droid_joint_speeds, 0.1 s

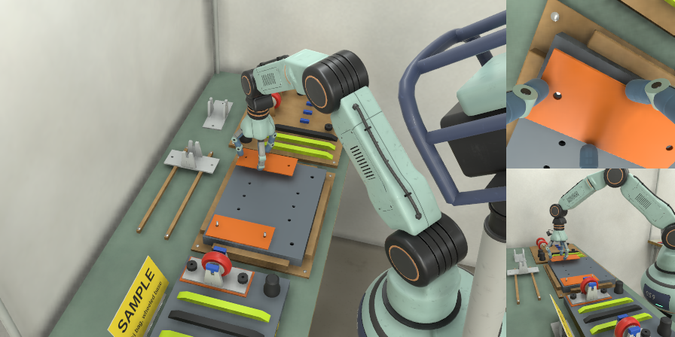R joints 53 37 84 10 54 135, 327 -457 65, 1 0 -100, -97 23 -1, 75, tips 0 -48 147, 38 20 147, -40 21 147. Torso joints 234. Base. Camera 271 689 1074, 4 -73 -68, -100 -7 1

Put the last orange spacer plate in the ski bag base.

[-0.01, 0.02, 0.01, 0.01, -0.04, 0.00, 0.58, 0.000, 0.000, 0.000, 0.000, 0.000, 0.000, 0.000, 0.000, 0.000, 0.000, 0.000, 0.000, 0.00]
